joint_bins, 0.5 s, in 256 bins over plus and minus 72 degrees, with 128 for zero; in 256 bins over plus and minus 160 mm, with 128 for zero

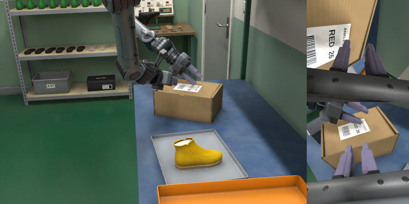R joints 45 72 -124 110 40 4 -129, 343 -255 206, 66 61 -44, 68 -74 0, 18. L joints 35 9 -85 78 7 -40 -39, 486 -147 162, 62 -46 -64, 51 -39 77, 31. Torso joints 644. Base. Camera 0 -1460 653, 20 90 -39, 97 -23 -4

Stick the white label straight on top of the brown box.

128 128 128 128 128 128 128 136 128 147 123 165 135 110 125 137 128 128 128 128
